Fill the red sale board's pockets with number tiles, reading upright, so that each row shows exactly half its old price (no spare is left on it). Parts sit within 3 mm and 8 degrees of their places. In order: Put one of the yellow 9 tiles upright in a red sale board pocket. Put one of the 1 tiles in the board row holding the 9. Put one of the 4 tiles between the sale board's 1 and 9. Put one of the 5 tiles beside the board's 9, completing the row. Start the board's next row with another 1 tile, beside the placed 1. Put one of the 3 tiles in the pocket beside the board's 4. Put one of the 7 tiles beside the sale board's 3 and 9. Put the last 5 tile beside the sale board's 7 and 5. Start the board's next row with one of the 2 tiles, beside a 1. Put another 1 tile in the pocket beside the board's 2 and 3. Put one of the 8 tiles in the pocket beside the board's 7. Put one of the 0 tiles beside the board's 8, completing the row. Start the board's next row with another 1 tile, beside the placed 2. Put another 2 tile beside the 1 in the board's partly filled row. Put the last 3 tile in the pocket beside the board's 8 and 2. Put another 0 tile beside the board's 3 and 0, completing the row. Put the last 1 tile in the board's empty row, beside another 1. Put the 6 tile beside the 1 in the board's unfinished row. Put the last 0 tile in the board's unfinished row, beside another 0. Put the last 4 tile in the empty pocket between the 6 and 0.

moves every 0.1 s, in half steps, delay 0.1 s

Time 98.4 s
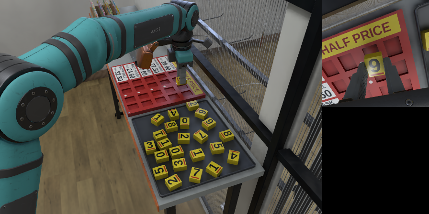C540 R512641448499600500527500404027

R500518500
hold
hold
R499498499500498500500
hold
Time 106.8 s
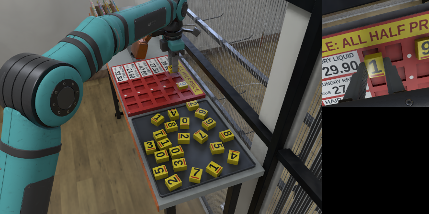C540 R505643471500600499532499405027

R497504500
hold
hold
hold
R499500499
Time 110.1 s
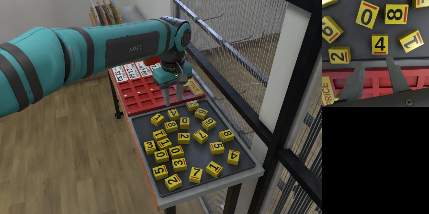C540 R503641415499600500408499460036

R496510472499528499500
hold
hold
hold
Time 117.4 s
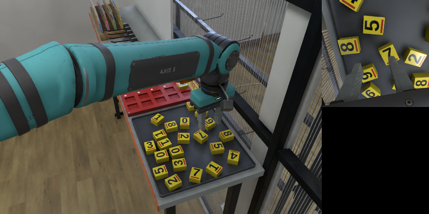C540 R529640384499600500406499466043

R515514432499544499500
R507510466499526499500
hold
R498498496
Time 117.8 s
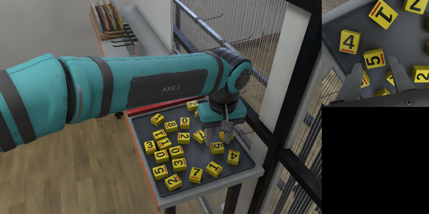C540 R532643375500600500401500487043

hold
hold
R499510499
R499522499
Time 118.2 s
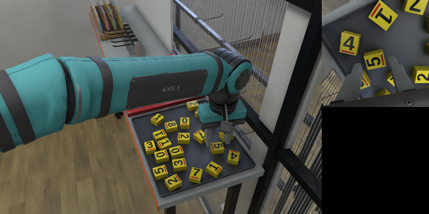C540 R532643375500600500401500487043

R499528499
R499522499
hold
hold
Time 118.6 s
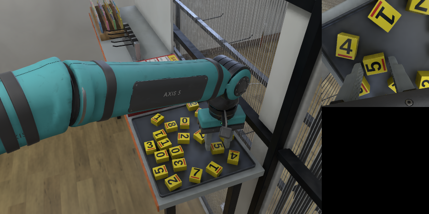C540 R532648375500600500401500486043

R499498499
R499498499500500500460
R499498499500500500460
R499496499500500500460
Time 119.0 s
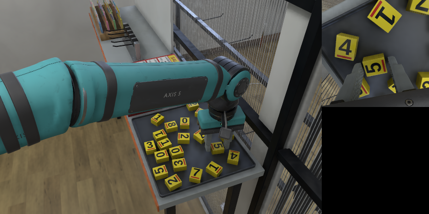C540 R532648375500600500401500486033

R499496499500500500490
R499496499500500500490
R499498499500500500490
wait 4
R497478497
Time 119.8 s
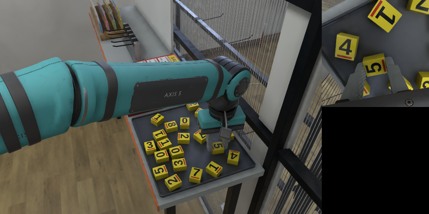C540 R532648375500600500401499486033

R499458499
R496444504
R493446516501498499500
R487460546500496500500
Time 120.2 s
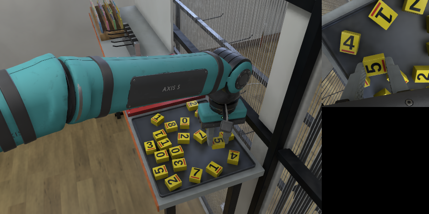C540 R531640376500600500401500486033

R480472577500492500500
R475486605500492500500
R470494617500490500500
R470498620501490501500
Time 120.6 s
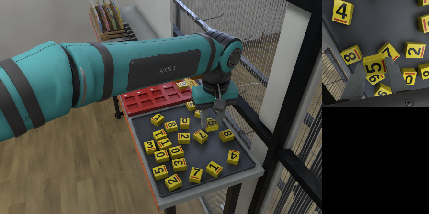C540 R527637392500600499402500481033

R470496623503490500500
R470496623503490500500
R468498621501492499500
R468502621500490500500
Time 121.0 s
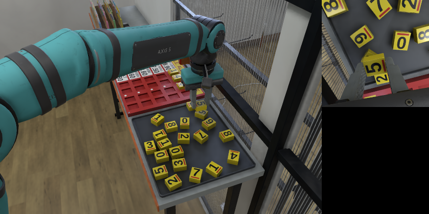C540 R522637414500600500403500475033

R470508620500490500500
R472516611501490501500
R476524596501492501500
R483530561
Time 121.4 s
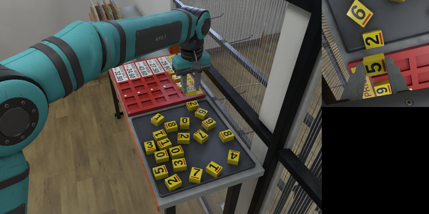C540 R517640435500600499405499470033

R490528531
R495518509
hold
hold
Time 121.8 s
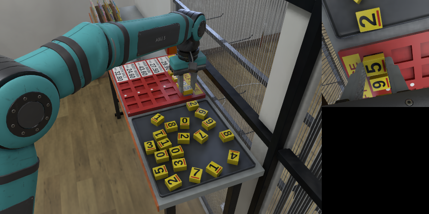C540 R516644439499600500405499469033

hold
R499500499501498499500
R500504500
R500506500
R500508497
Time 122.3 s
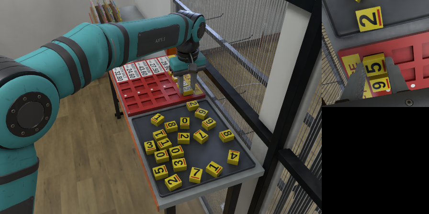C540 R516645439500600500405500468033

R500508497
R499508499
hold
hold
